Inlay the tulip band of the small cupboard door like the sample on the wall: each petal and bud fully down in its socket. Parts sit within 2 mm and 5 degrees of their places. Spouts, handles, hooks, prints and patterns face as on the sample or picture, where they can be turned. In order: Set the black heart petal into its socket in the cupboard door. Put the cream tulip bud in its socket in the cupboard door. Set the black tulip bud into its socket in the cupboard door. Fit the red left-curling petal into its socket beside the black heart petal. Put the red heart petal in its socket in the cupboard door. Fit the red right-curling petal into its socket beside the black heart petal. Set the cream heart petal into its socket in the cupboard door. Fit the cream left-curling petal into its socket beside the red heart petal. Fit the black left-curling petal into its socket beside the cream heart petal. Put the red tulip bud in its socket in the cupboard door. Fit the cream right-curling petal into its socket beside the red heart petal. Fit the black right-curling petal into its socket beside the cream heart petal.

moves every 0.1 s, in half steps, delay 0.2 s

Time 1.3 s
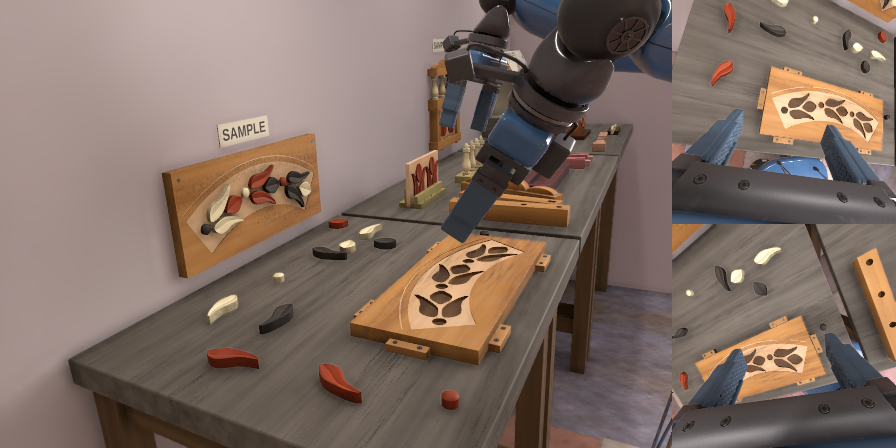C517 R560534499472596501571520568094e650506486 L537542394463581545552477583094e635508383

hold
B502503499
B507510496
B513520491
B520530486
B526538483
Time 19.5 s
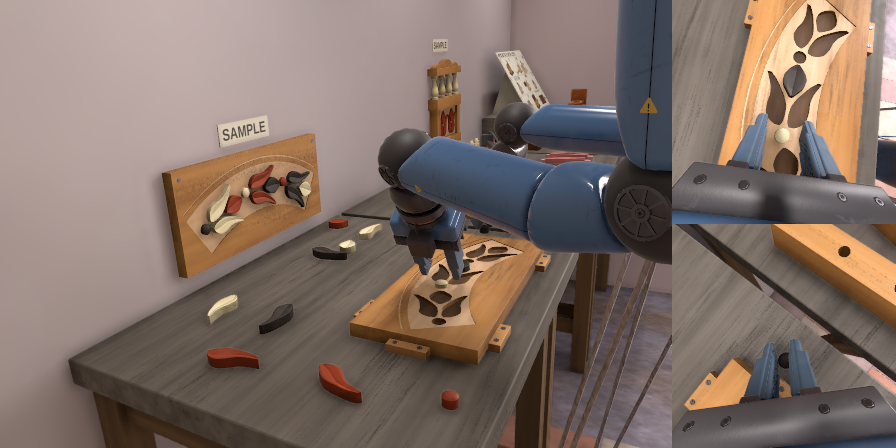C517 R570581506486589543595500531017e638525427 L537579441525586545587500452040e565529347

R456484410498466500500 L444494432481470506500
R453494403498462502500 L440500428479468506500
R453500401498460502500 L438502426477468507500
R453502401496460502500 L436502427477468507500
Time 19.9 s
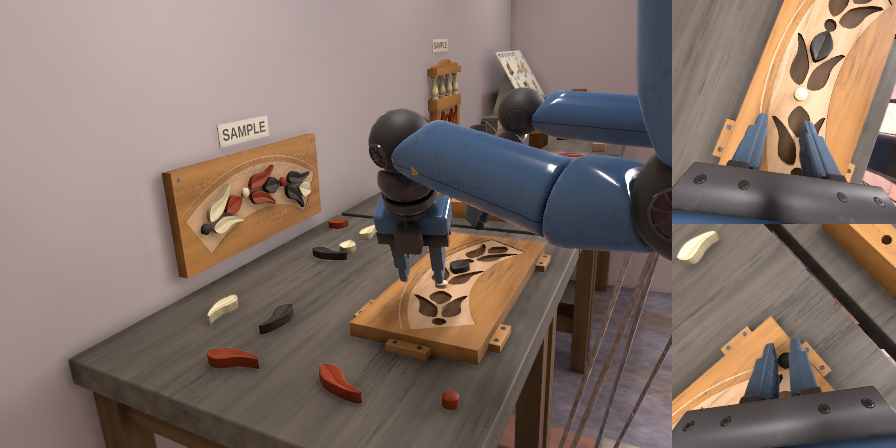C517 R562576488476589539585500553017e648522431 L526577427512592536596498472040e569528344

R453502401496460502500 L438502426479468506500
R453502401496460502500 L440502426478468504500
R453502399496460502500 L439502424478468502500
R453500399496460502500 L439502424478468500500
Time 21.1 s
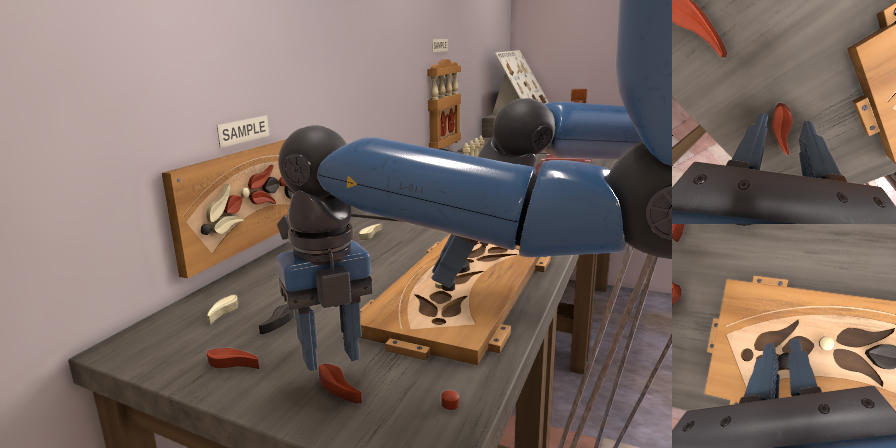C517 R533577422455589505515501599017e632528452 L495584388500600500596500529040e566529351

R482512462500484500500
R492508481500492500500
hold
hold
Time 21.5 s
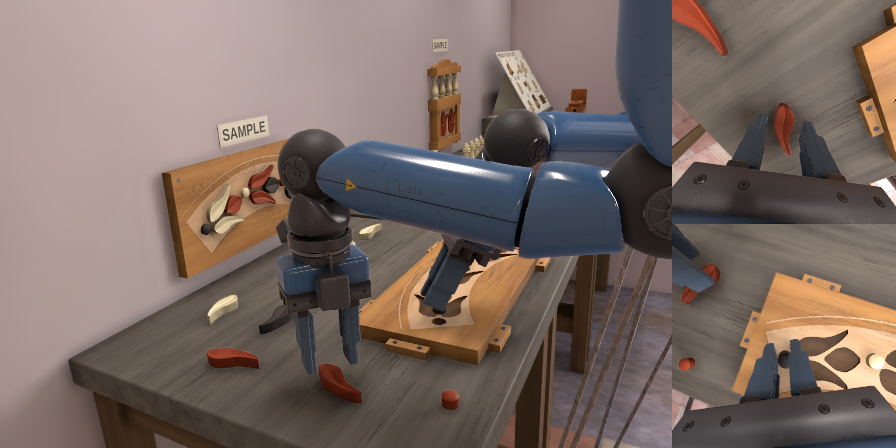C517 R529579413455589501502500600017e626528450 L495584388500600500596500529040e566529351

hold
R498506500 L500510500502500500500
R498512500 L500520500
R498514502 L500520500
R498514502 L500516500
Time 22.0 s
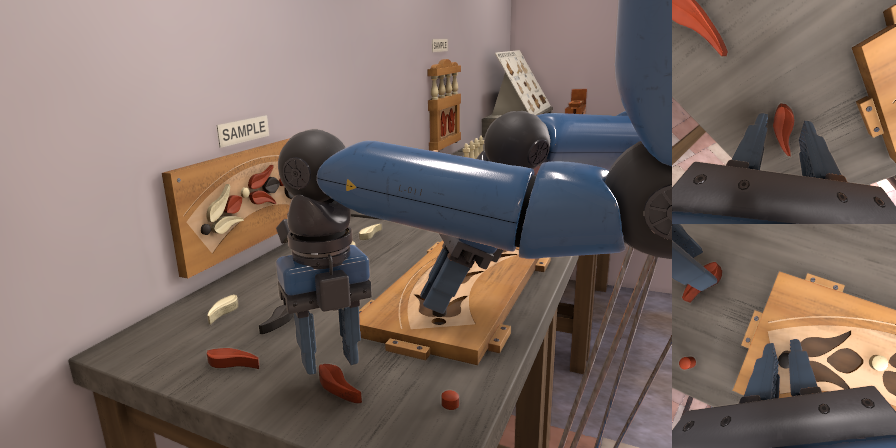C517 R529580413455589501502500600017e626528450 L495585388500600500596500529040e566529351

R500514500
R500514500
R498522500
R496524500
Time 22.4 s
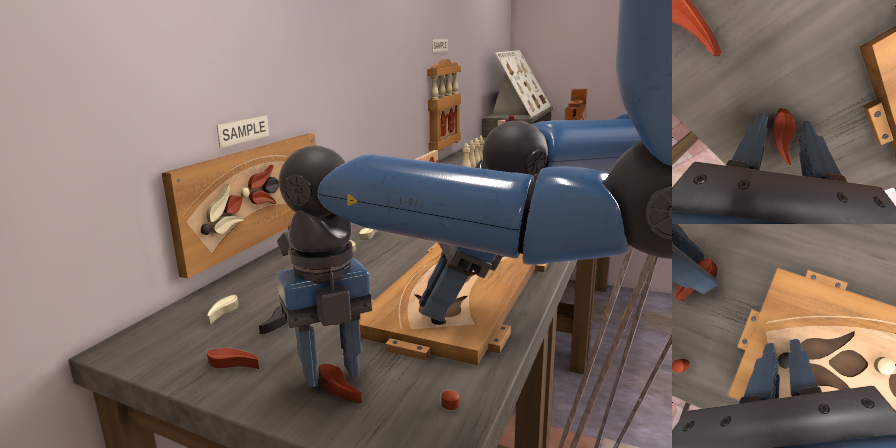C517 R529582413454589501502500600017e626528450 L495588388500600500596500529040e566529351

R498512500
R498506500 L498502500
hold
hold
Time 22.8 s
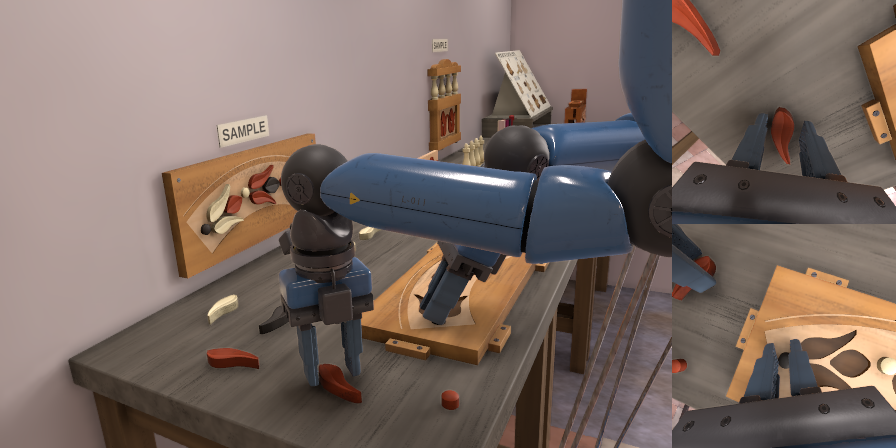C517 R529583413454589501502500600017e626528450 L495588388500600500596500529040e566529351

hold
R498506500500500500529 L500500500500500500460
L498500500
hold
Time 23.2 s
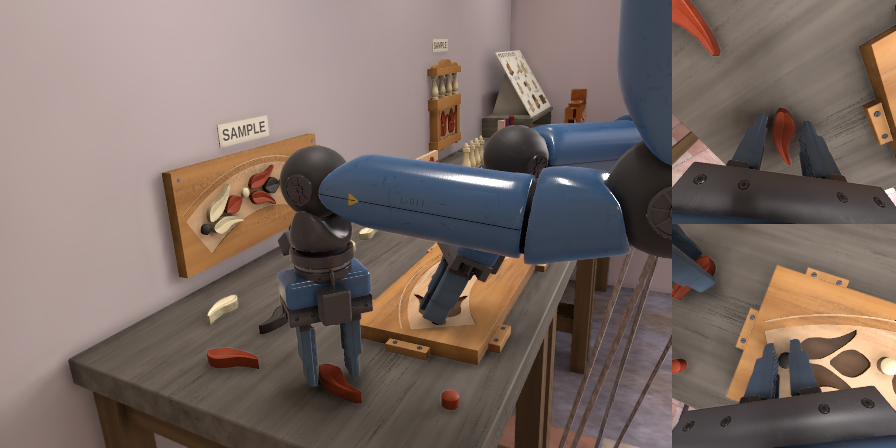C517 R529583413454589501502500600017e626529450 L495588388500600500596500529040e566529351

R498502498
hold
hold
hold
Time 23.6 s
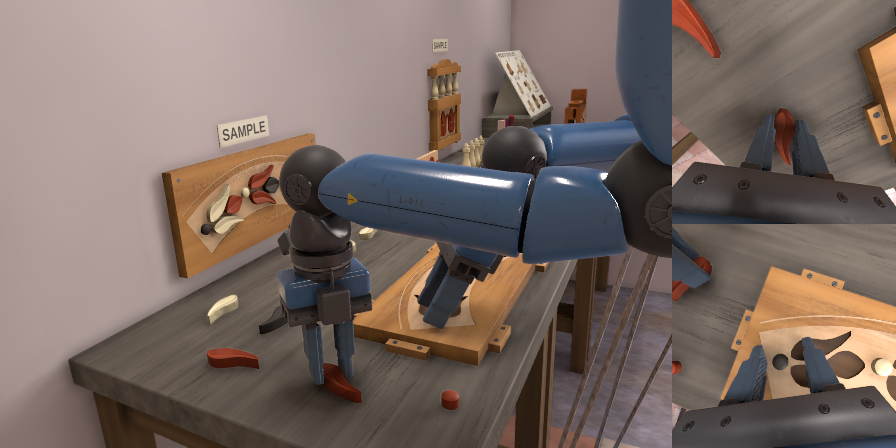C517 R529584414455589501502500600044e626528450 L495588389500600500596500529024e566529351

hold
hold
hold
hold
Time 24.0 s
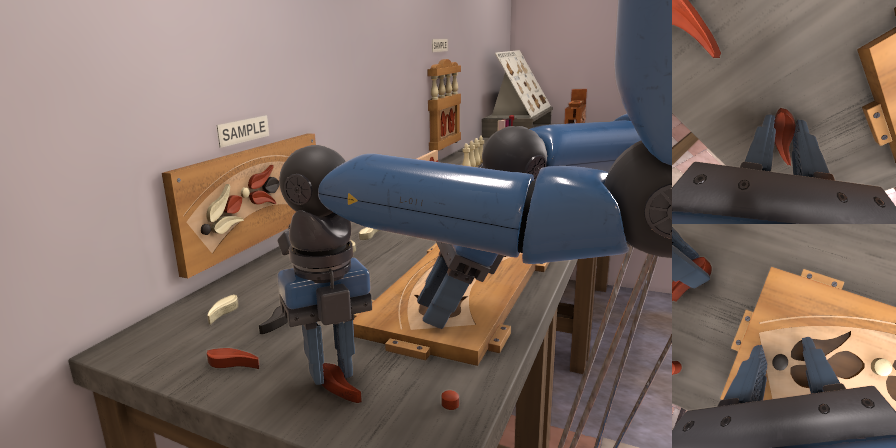C517 R529584414454589502502499600044e626528450 L495588388500600500596500529024e566529351

hold
L499500494
hold
hold
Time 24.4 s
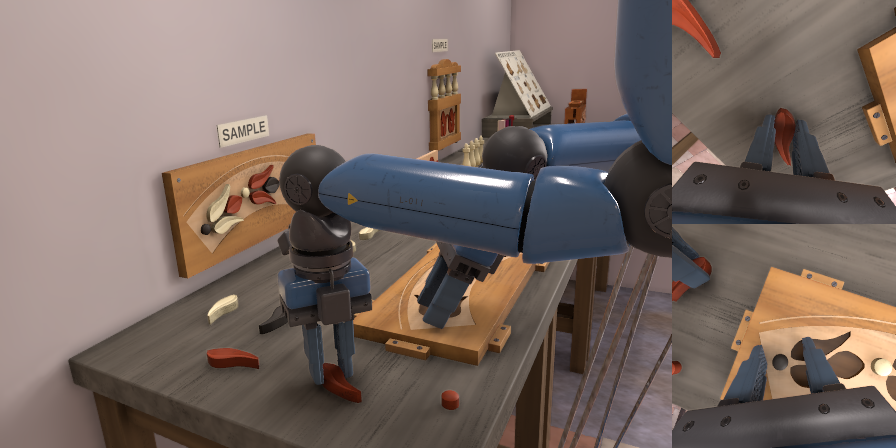C517 R529584414454589502502499600044e626528450 L495588388500600500596500529024e566529351

hold
R501484488 L500486498
R499468492498500498500 L500472498
R495466511494510499500 L500478498
R491476531490522499500 L500490500500502500500
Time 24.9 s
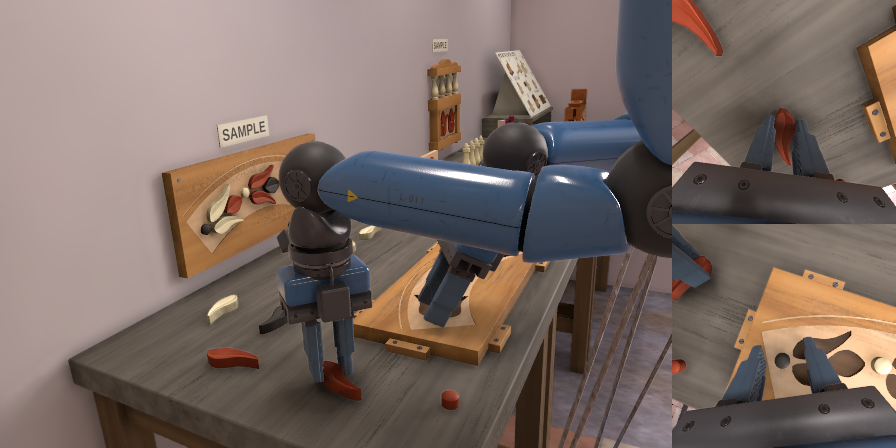C517 R528580413455589501502500600046e626529450 L495585388500600500596500529024e566529351

R489484547488528499500 L503486508500510504500
R488490556486534498500 L508478515503520506500
R488494558486536498500 L510478519503530508500
R486494556486536500500 L512482519505536510500
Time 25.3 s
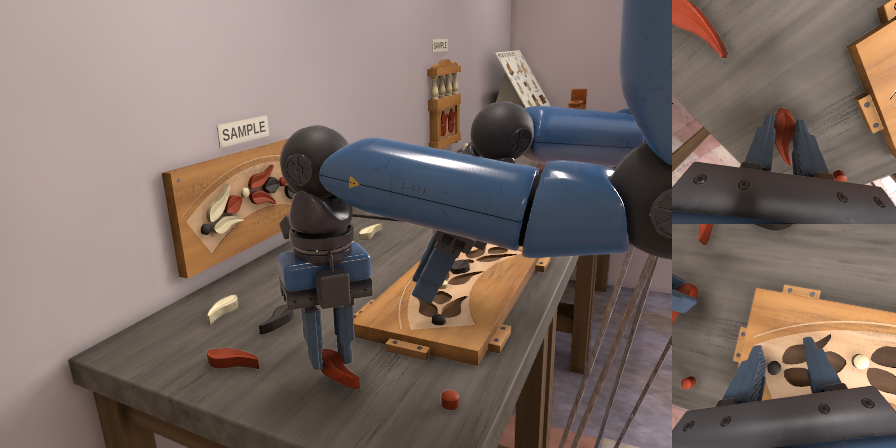C517 R526577422456590502522509597046e627528449 L496582389498600501598502522024e567529350

R486496556488536499500 L514486521505538510500
R488498556488536499500 L512490521503538508500
R488498558486536500500 L512492521503538508500
R486498558486536500500 L513494523503536510500
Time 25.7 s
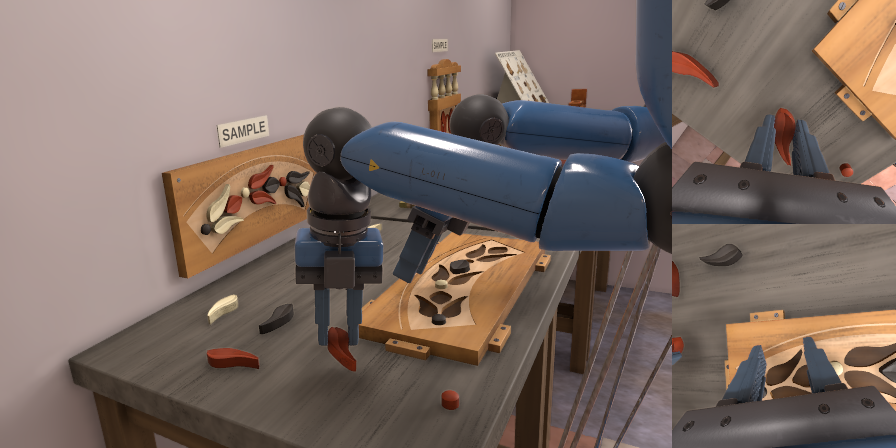C517 R523576435458591504548518586046e626529447 L498578394492600505599509494024e570528348

R486498558486536500500 L515496523501536510500
R488498556486536502500 L515498523501538510500
R486496556486536502500 L514498521501538508500
R486496554486536502500 L515498523501536508500
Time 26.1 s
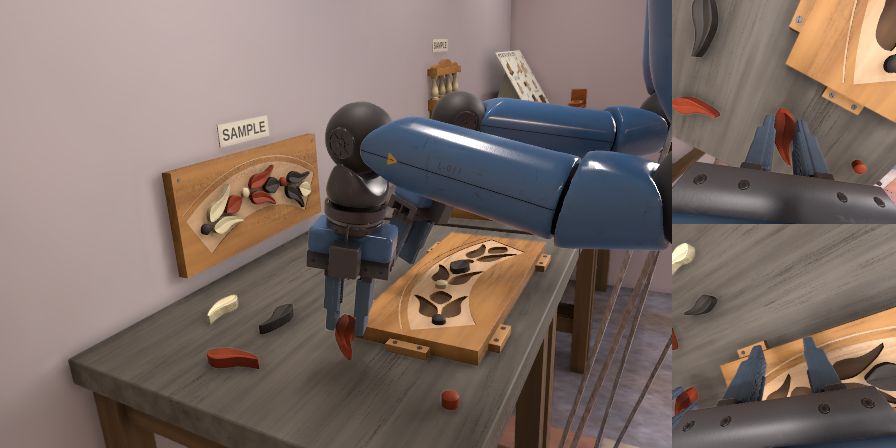C517 R520575447459591505569527567046e624529446 L501577399487599510593516466024e573528345

R486498556486536500500 L513500523501536508500
R488500556486534500500 L513502523501538508500
R486500556486534502500 L515502523501538508500
R488500556486536502500 L514502521501538508500
